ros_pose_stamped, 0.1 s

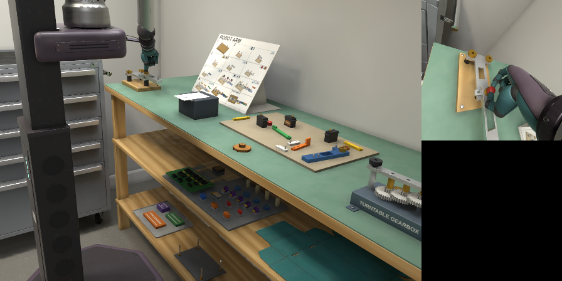R 468 487 934, 5 4 -100, 50 87 6, 5, tips 18 33 106, 19 60 108, 7 45 63, -10 43 56, -22 42 51. Base. Camera -307 -1201 1301, 53 77 -36, 83 -55 4
pose: {position: {x: 0.4677, y: 0.4872, z: 0.9341}, orientation: {x: 0.257, y: 0.966, z: 0.027, w: 0.017}}
gripper: {position: 0.0050}
thumb: {thumb_x: 0.0178, thumb_y: 0.0325, thumb_z: 0.1059}
index: {index_x: 0.0186, index_y: 0.0600, index_z: 0.1079}
middle: {middle_x: 0.0066, middle_y: 0.0451, middle_z: 0.0630}
ring: {ring_x: -0.0099, ring_y: 0.0427, ring_z: 0.0559}
little: {little_x: -0.0218, little_y: 0.0416, little_z: 0.0507}
base: {forward: 0.0000, left: 0.0000, turn_left: 0.000}

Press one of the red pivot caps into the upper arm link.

pose: {position: {x: 0.4676, y: 0.4870, z: 0.9375}, orientation: {x: 0.257, y: 0.966, z: 0.028, w: 0.017}}
gripper: {position: 0.0000}
thumb: {thumb_x: 0.0171, thumb_y: 0.0388, thumb_z: 0.1038}
index: {index_x: 0.0202, index_y: 0.0503, index_z: 0.1029}
middle: {middle_x: 0.0067, middle_y: 0.0443, middle_z: 0.0636}
ring: {ring_x: -0.0100, ring_y: 0.0429, ring_z: 0.0558}
little: {little_x: -0.0214, little_y: 0.0416, little_z: 0.0506}
